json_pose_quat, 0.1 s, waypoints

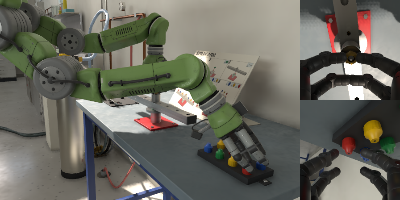R 577 -547 54, 45 -45 -77, 71 71 0, 35, tips 18 -25 146, 18 25 146, -18 26 147, -18 -26 147. L 584 -62 116, -1 0 -100, -99 13 1, 11, tips 18 15 130, 18 -12 129, -18 -6 125, -18 6 125. Base. Camera 87 -923 328, 47 85 -23, 88 -48 1
{"right": {"position": [0.577, -0.547, 0.054], "rotation": [0.315, 0.359, 0.869, -0.130], "gripper": 0.035, "thumb": [0.018, -0.025, 0.146], "index": [0.018, 0.025, 0.146], "middle": [-0.018, 0.026, 0.147], "ring": [-0.018, -0.026, 0.147]}, "left": {"position": [0.584, -0.062, 0.116], "rotation": [0.002, 0.659, -0.752, -0.004], "gripper": 0.011, "thumb": [0.018, 0.015, 0.130], "index": [0.018, -0.012, 0.129], "middle": [-0.018, -0.006, 0.125], "ring": [-0.018, 0.006, 0.125]}, "base": [0.000, 0.000, 0.000]}

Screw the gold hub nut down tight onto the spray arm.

{"right": {"position": [0.578, -0.547, 0.054], "thumb": [0.018, -0.025, 0.147], "index": [0.018, 0.025, 0.147]}, "left": {"position": [0.593, -0.065, 0.117], "rotation": [0.002, 0.458, -0.889, -0.001], "gripper": 0.000, "thumb": [0.018, -0.001, 0.121], "index": [0.018, 0.009, 0.117], "middle": [-0.018, 0.007, 0.118], "ring": [-0.018, -0.007, 0.118]}}
